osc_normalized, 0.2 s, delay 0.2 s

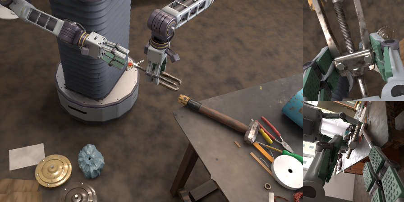R 460 392 207, -1 99 -15, 0 -15 -99, 46. L 463 541 197, 1 3 -100, 100 0 1, 60. Camera 1218 745 996, -61 -16 -78, -38 92 10

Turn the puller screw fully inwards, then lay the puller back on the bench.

[0.010, 0.133, -0.015, 0.000, 0.000, 0.000, 0.17, 0.000, 0.000, 0.000, 0.000, 0.000, 0.000, 0.11]
